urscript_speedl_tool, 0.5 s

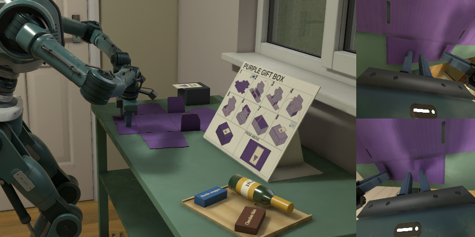R -174 550 1816, -8 91 40, 20 41 -89, 18. L -201 549 1931, 9 91 -40, 21 -41 -89, 18. Base. Camera 581, 0 28 96, 100 -2 0

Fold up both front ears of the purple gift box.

speedl(in_tool([0.087, 0.009, -0.119, -0.22, 0.01, -0.01]), a=5) # right
rq_move(177) # right
speedl(in_tool([0.086, -0.008, -0.119, 0.22, 0.00, 0.00]), a=5) # left
rq_move(175) # left
set_base([0.000, 0.000, 0.000])
